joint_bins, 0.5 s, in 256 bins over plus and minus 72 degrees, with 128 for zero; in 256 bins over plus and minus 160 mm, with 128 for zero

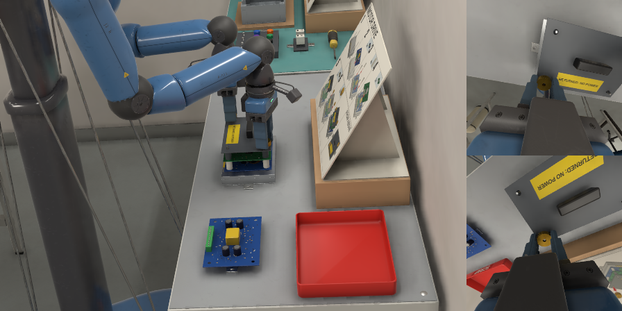R joints -38 8 89 0 -98 -127, 400 37 108, 0 0 -100, 25 97 0, 27. L joints -9 -21 118 0 -97 12, 304 183 109, 0 0 -100, 6 -100 0, 29. Torso joints 816. Base. Camera 568 -1592 987, -13 86 -49, 99 10 -9

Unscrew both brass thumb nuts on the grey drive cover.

128 128 128 128 128 125 114 128 128 128 128 128 131 119 128 128 128 128
